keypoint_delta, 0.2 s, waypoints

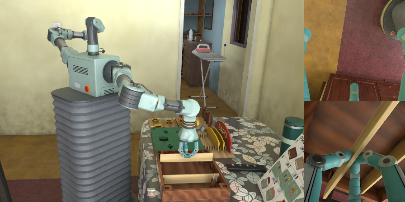R 176 636 1147, 0 100 2, 10 2 -100, 2, tips 0 -13 145, 5 4 142, -6 4 142. L -465 400 2139, 0 100 0, 73 0 -68, 142, tips 0 82 147, 71 -41 147, -71 -41 147. Base. Camera 737, 0 30 95, 100 -1 0

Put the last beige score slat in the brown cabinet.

R500507500501500495500500504t500515492i486490489m514490489 L500500500500500500500500500 B500500500
